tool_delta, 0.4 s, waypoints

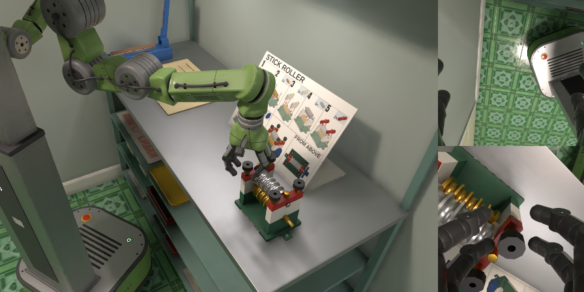R 81 651 698, -1 100 0, -95 -1 32, 37, tips 19 -26 147, 18 27 147, -18 26 146, -18 -26 146. L -585 648 1410, 0 100 0, 63 0 -78, 126, tips 18 74 147, 18 -74 147, -18 -74 147, -18 74 147. Base. Camera 809, 1 63 77, 100 -2 0

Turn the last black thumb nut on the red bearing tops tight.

R493486500501500392499t500500500i500500501m500500500r500500500 L500500500 B500500500
